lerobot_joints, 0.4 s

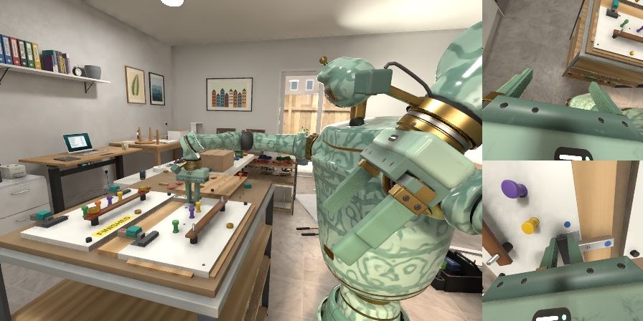R joints 104 39 -89 86 127 -111 16, 582 -228 59, 0 0 -100, 92 -39 0, 19. L joints 149 100 -88 134 146 -115 55, 369 372 254, 54 -22 -81, -38 -92 -1, 110. Torso joints 226. Base. Camera 520 610 376, -13 -97 -20, -99 13 2
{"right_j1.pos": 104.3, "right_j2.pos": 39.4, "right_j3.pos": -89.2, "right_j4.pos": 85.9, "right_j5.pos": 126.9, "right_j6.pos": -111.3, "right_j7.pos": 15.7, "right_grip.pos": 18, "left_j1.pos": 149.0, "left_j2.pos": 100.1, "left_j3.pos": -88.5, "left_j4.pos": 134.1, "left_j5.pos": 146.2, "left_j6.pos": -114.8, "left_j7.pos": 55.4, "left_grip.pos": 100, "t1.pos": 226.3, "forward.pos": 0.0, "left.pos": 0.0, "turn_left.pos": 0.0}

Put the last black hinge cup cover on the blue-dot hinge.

{"right_j1.pos": 103.3, "right_j2.pos": 39.3, "right_j3.pos": -89.1, "right_j4.pos": 85.6, "right_j5.pos": 125.7, "right_j6.pos": -110.5, "right_j7.pos": 15.2, "right_grip.pos": 0, "left_j1.pos": 149.0, "left_j2.pos": 100.0, "left_j3.pos": -88.6, "left_j4.pos": 134.1, "left_j5.pos": 146.1, "left_j6.pos": -114.7, "left_j7.pos": 55.4, "left_grip.pos": 100, "t1.pos": 226.2, "forward.pos": 0.1, "left.pos": 0.1, "turn_left.pos": 0.0}
